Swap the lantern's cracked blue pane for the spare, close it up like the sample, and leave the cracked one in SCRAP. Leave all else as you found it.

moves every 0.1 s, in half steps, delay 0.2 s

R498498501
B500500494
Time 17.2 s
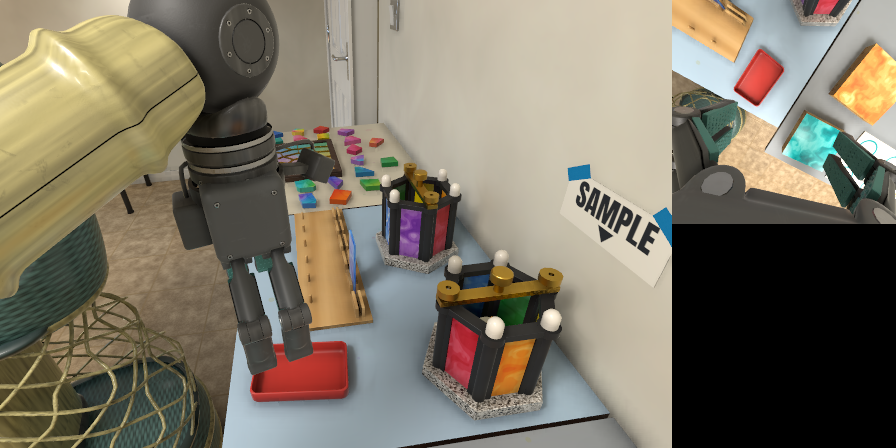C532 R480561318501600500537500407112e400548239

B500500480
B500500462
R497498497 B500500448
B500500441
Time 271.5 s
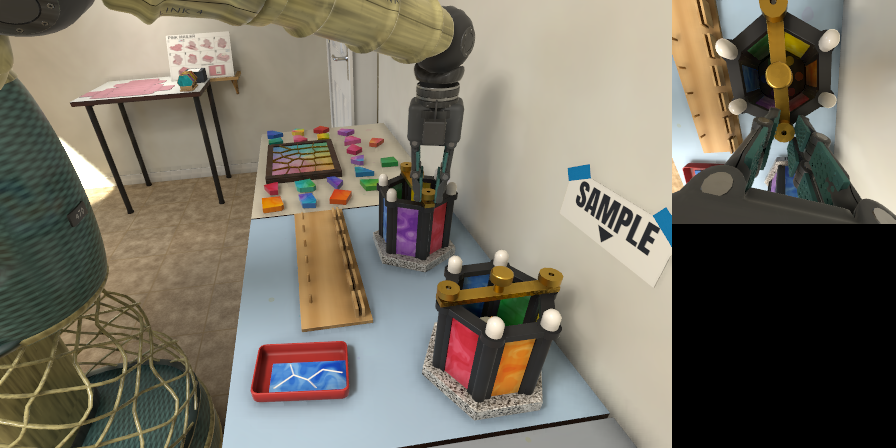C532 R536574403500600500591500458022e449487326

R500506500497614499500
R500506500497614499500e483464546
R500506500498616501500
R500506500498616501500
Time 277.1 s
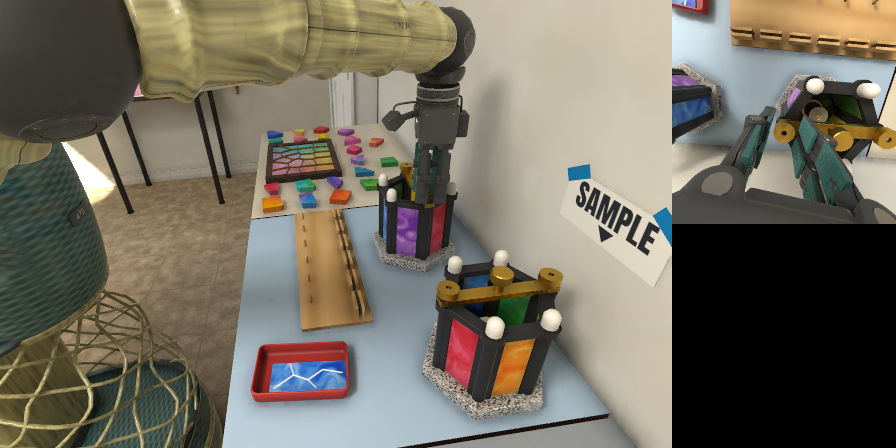C532 R536574403500600500487500599034e455505315

R500500500500412500481
R499502498501454502500
hold
R498500501500498500500
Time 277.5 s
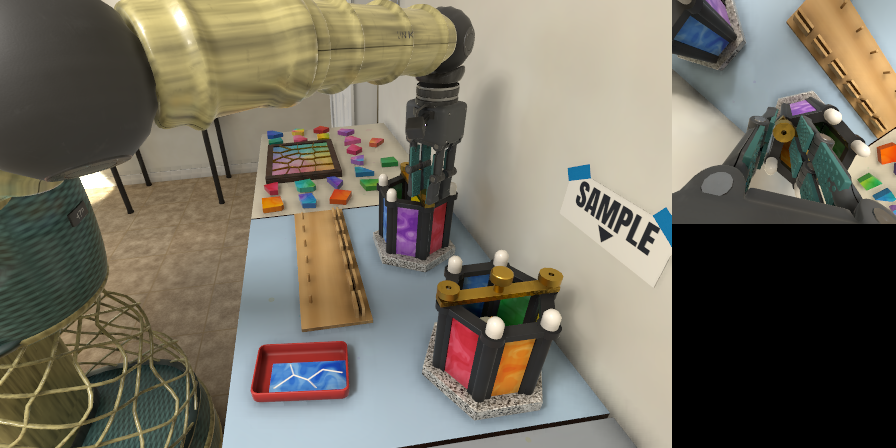C532 R536574402500600500434500575023e457509313

hold
hold
R500500500500544500490
R500500500500588500500e494480507
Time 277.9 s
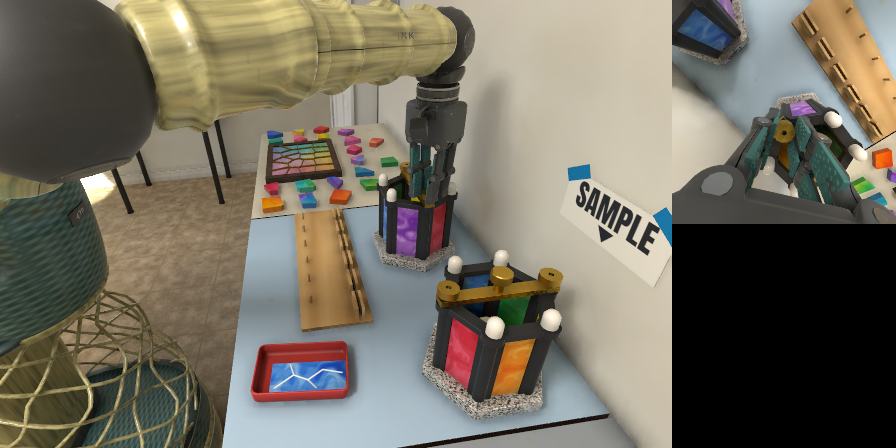C532 R536574402500600500433500575023e457509313

R498500501499602498500
R500500500497604499500e492476512
R500500500498604501500
R500500500498606501500e491472515
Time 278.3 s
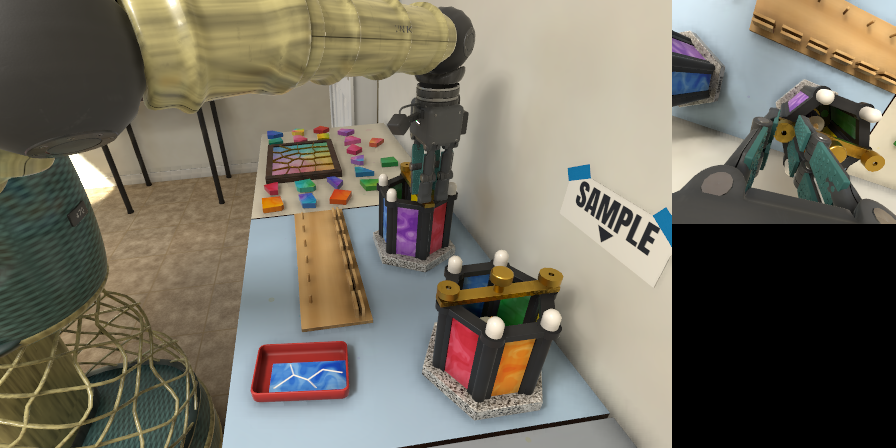C532 R536574403500600500508500600023e455504315

R498500501497608499500
R500500500497608499500e490470517
R500500500497608499500
R500500500497608499500e489470520
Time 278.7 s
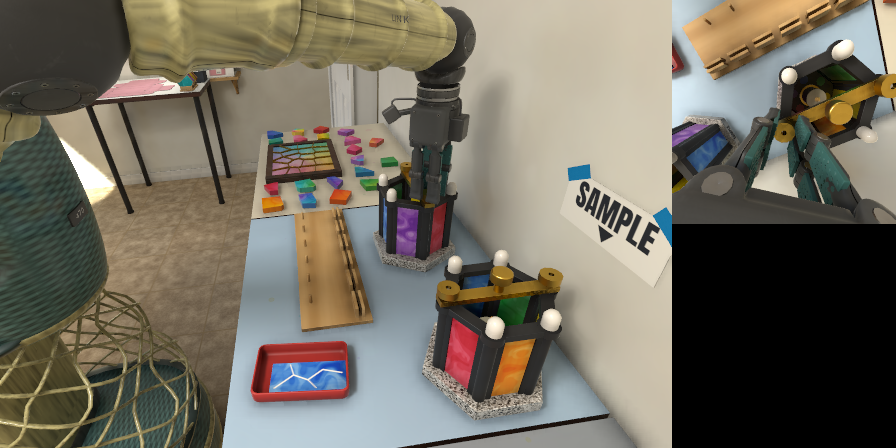C532 R536574403500600500571500571023e453498318

R500500500497608499500
R500500500498608501500
R500502500498608501500e487466527
R500502500497610499500
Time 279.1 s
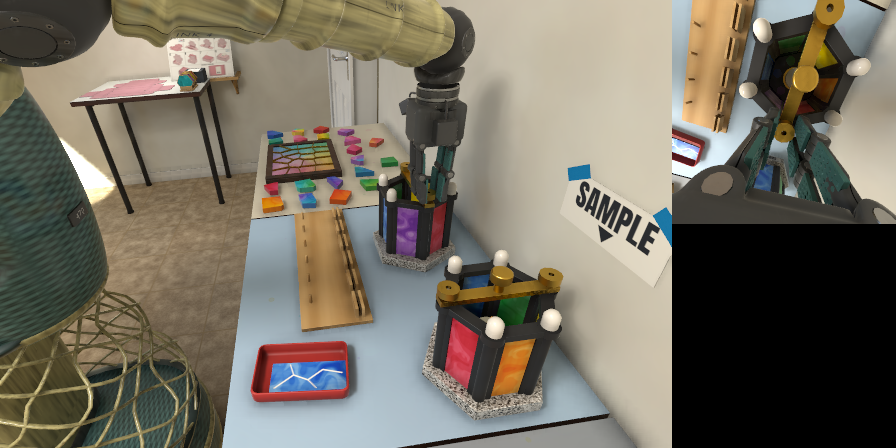C532 R536574403500600500599500487023e450491323

R500502500497612499500e485466532
R500502500497612499500
R500502500497612499500
R500502500497614499500e481464543
